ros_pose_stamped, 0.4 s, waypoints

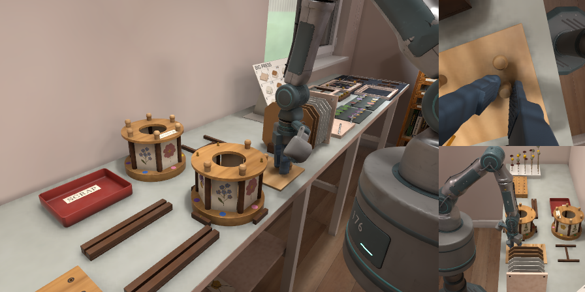R 263 -319 25, -1 0 -100, -20 98 0, 19. Base. Camera 530 488 496, -6 -90 -43, -100 6 2
pose: {position: {x: 0.2630, y: -0.3192, z: 0.0247}, orientation: {x: 0.102, y: -0.995, z: 0.000, w: 0.003}}
gripper: {position: 0.0185}
base: {forward: 0.0000, left: 0.0000, turn_left: 0.000}

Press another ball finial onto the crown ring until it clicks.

pose: {position: {x: 0.2628, y: -0.3200, z: 0.0373}, orientation: {x: 0.102, y: -0.995, z: 0.001, w: 0.002}}
gripper: {position: 0.0000}
